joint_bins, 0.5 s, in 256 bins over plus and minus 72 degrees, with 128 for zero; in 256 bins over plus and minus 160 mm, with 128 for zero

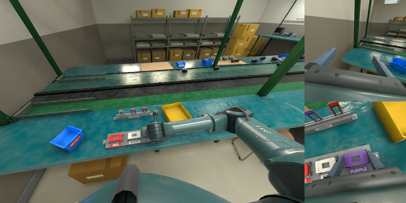R joints 62 30 -93 116 -153 87 92, 440 -72 34, 56 -2 -83, -4 -100 0, 70. L joints -31 15 92 110 -81 60 -61, 167 659 240, 93 35 -9, 33 -93 -19, 110. Torso joints 345. Base. Head -10 40. Camera 113 -15 533, 75 -14 -64, -18 -98 0

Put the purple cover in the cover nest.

127 128 128 127 128 127 128 184 128 128 128 128 128 128 128 255 128 128 128 128 128 128
